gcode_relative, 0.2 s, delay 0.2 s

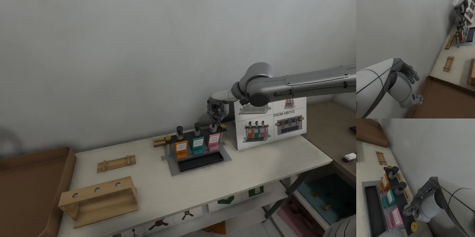R 579 -312 170, -1 1 -100, 79 62 -1, 0, tips 17 41 132, 22 54 132, 7 49 67, -11 47 60. L 546 414 328, 0 0 -100, -83 56 0, 40, tips 14 -23 134, 26 -79 135, 7 -79 135, -11 -43 71. Base. Head -16 39. Camera 137 -24 579, 75 -22 -63, -28 -96 0

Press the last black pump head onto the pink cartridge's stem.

T1 G91 G1 X-0.1 Y-0.3 Z-1.7 A0.0 B0.1 C-2.6 S0.0
T1 M100 (thumb) 1.0 1.0 0.0
T1 M100 (index) 0.8 -1.3 -0.8
T2 G91 G1 X0.0 Y0.0 Z0.0 A0.0 B0.0 C0.0 S40.7
